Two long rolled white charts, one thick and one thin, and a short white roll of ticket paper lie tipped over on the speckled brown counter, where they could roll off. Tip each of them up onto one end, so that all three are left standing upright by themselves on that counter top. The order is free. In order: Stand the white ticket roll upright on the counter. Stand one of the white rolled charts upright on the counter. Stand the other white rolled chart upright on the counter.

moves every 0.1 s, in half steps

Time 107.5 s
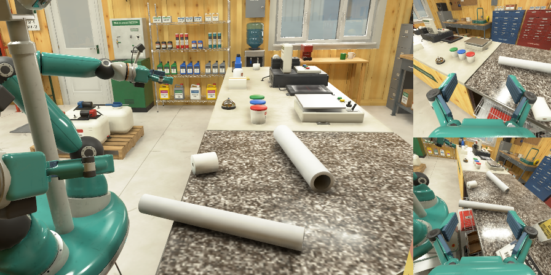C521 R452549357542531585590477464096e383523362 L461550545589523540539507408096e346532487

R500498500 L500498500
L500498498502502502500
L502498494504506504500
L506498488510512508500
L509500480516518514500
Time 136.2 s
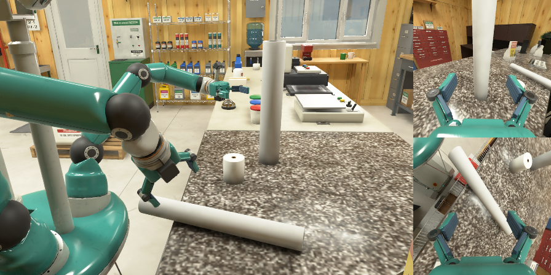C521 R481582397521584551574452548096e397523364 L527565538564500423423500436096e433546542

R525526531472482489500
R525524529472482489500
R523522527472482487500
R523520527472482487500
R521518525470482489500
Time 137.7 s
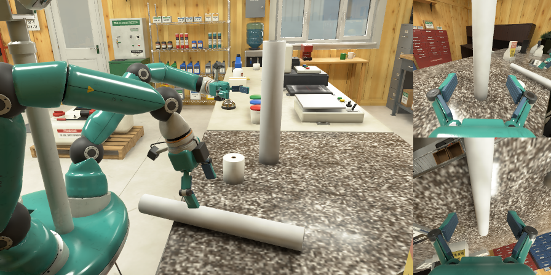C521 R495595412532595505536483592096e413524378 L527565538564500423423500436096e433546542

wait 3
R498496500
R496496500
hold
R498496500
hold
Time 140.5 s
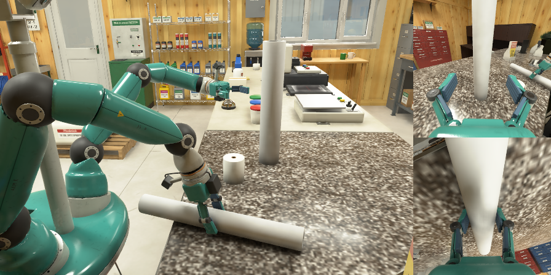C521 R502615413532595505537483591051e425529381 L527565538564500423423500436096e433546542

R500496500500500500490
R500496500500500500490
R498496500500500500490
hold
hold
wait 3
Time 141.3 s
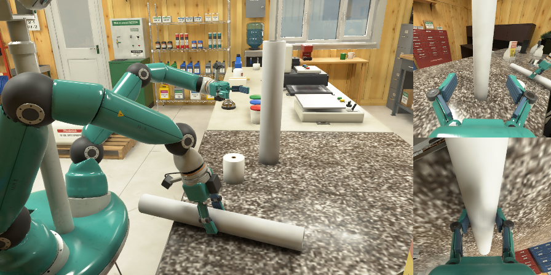C521 R502615413532595505537483591051e425529381 L527565538564500423423500436096e433546542

R492484500
R484468498502502502500
R472444491506508510500
R462426487510514518500
R460426485511518524500
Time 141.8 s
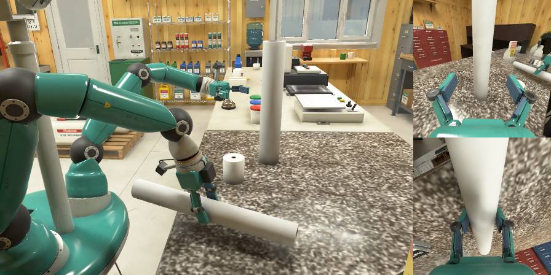C521 R496605411526596507544482588051e419526378 L527565538564500423423500436096e433546542

R464432487513520526500
R472438489515522526500
R476442491515524524500
R478448493515524522500
R482450498517524522500
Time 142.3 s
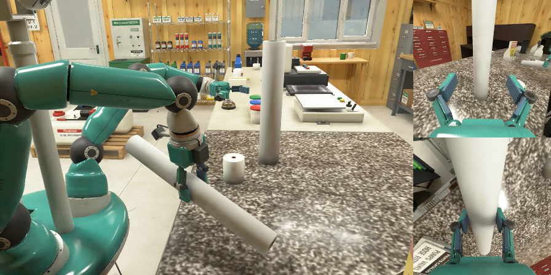C521 R489589408506598518565483574051e417526376 L527565538564500423423500436096e433546542

R486452502517524522500
R490456506517522520500
R494458508519522521500
R498458510521524519500
R504460510522524517500
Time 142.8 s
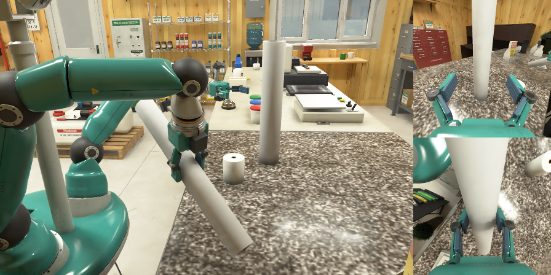C521 R487577409492593535583486555051e420528375 L527565538564500423423500436096e433546542

R508462512524524517500
R512464514524524515500
R516466514524524515500
R522468513524524513500
R526470513526522511500
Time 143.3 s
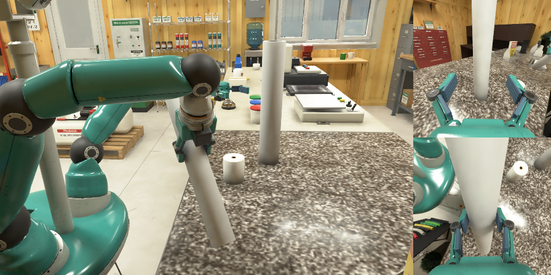C521 R491568413490582557594489532051e425531374 L527565538564500423423500436096e433546542

R530474511526522511500
R534476509528524509500
R540478507528524509500
R544480505528524507500
R546484503526524505500
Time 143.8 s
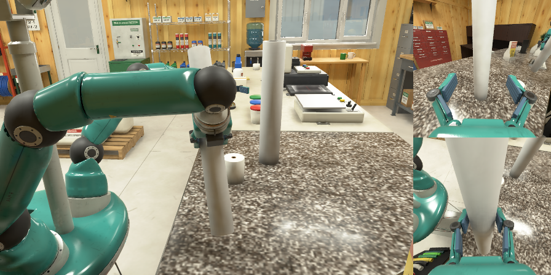C521 R501562415498564577599493508051e431535371 L527565538564500423423500436096e433546542

R550486499526524505500
R552490495528524503500
R556494492528526501500
R558500486528526501500
R559504482528524501500
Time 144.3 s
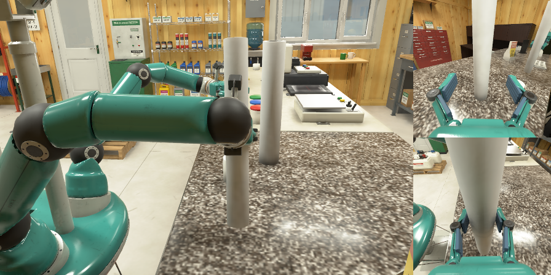C521 R516561414516542589599498484051e435540368 L527565538564500423423500436096e433546542

R555510481526522499500
R547514481520518497500
R528520487512512498500
R510520494
R500512500
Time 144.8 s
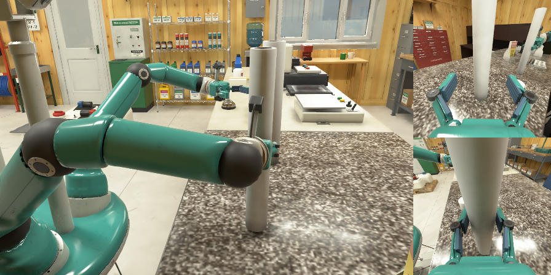C521 R526566410528528592596501471051e439544364 L527565538564500423423500436096e433546542

hold
hold
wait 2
R498494500
hold
hold
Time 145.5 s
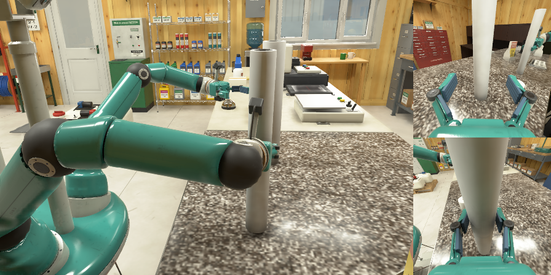C521 R526567410528528592596500471051e439544364 L527565538564500423423500436096e433546542

hold
R498498502
R498502502
R498506500
R498508498
R498506500
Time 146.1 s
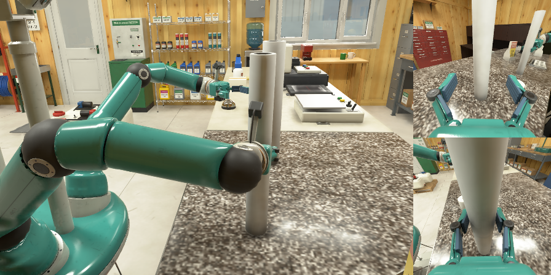C521 R526569410528528592596500471051e439544364 L527565538564500423423500436096e433546542

R498504500
R498502500
R498502500
R498504500
R500506500
R500496500
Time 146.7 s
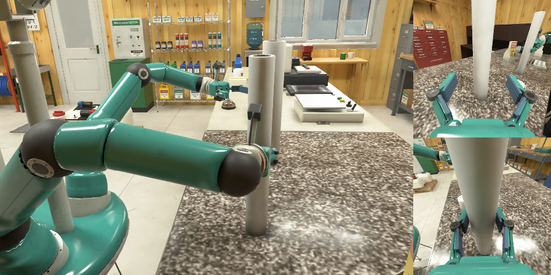C521 R526569410528528592596500471051e439544364 L527565538564500423423500436096e433546542

hold
R500498500500500500500
hold
hold
hold
R500498502500500500540
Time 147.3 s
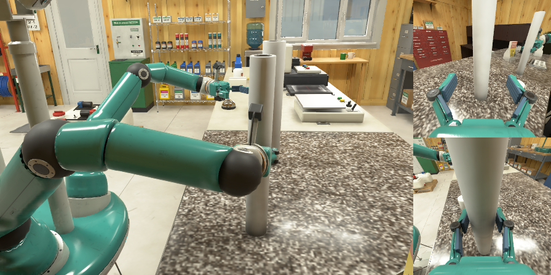C521 R526569410528528592596500471051e439545364 L527565538564500423423500436096e433546542

R500498502500500500540
R498498502500500500540
R498498500500500500540
R498496500500500498536
hold
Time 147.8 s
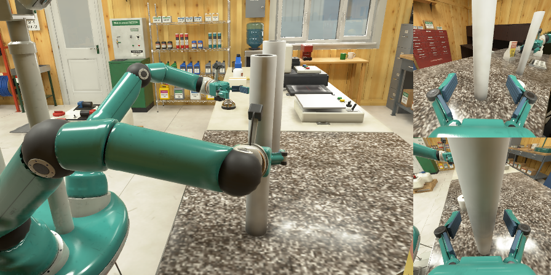C521 R526569410528528592596500471092e439544364 L527565538564500423423500436096e433546542

hold
hold
R498494496
R494490486
R489484468
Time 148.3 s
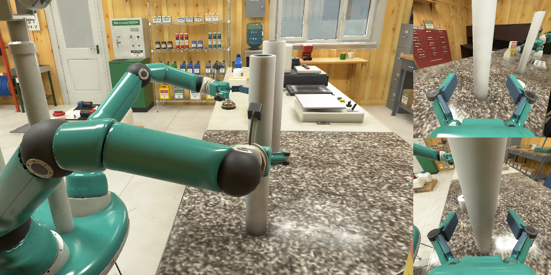C521 R526568408528528592596500471096e438544364 L527565538564500423423500436096e433546542

R483476448
R478470435
R476466429
R476464427
R476466427
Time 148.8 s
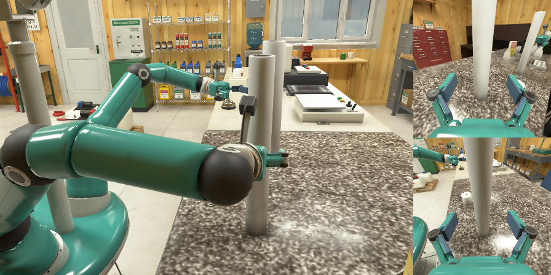C521 R520560390529528592595500470096e435544358 L527565538564500423423500436096e433546542

R478468429
R478468433
R481474445
R487482464
R492488482
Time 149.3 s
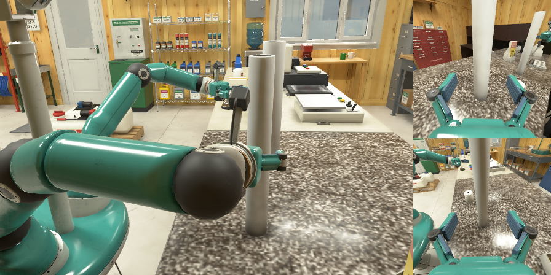C521 R516554375528528592596500470096e435548352 L527565538564500423423500436096e433546542

R496494494
hold
hold
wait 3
R500498500
hold
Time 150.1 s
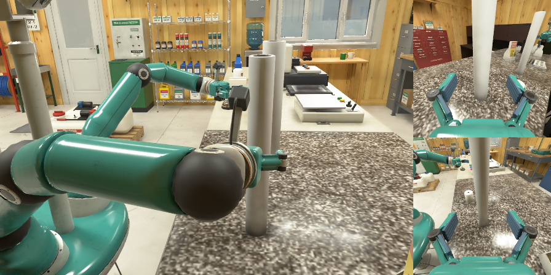C521 R516554375528528592596500471096e435548352 L527565538564500423423500436096e433546542

hold
hold
hold
hold
hold
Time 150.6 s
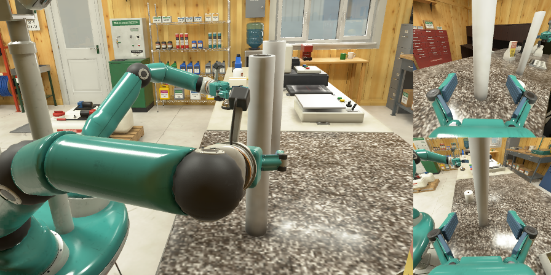C521 R516554375528528592596500471096e435548352 L527565538564500423423500436096e433546542

hold
hold
hold
hold
hold
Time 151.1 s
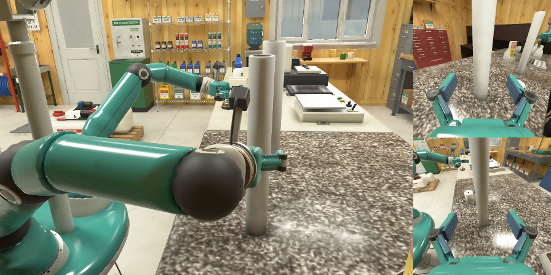C521 R516554375528528592596500471096e435548352 L527565538564500423423500436096e433546542

done
